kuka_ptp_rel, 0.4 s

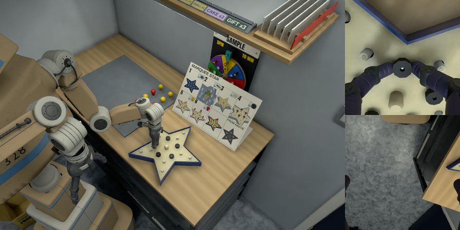R joints 128 -8 -99 78 -84 40 85, 347 -21 403, 0 0 -100, 0 100 0, 126, tips 0 -74 146, 0 74 147. L joints 21 -5 45 88 -63 -109 -59, 356 391 44, 1 0 -100, -19 98 0, 19, tips 0 18 146, 0 -18 146. Torso joints 666. Base. Camera 718 -253 1158, -25 58 -77, 91 41 1

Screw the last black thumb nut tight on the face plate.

R: PTP_REL {A1 0.01, A2 0.06, A3 0.10, A4 0.16, A5 -0.01, A6 -0.05, A7 0.12}
L: PTP_REL {A1 0.30, A2 -0.53, A3 0.34, A4 0.71, A5 -0.52, A6 -0.91, A7 -18.30}
L: GRIP(20.6)
L: SET_thumb({thumb_x 0.0, thumb_y 12.7, thumb_z 3.6})
L: SET_index({index_x 0.0, index_y -18.4, index_z 5.8})
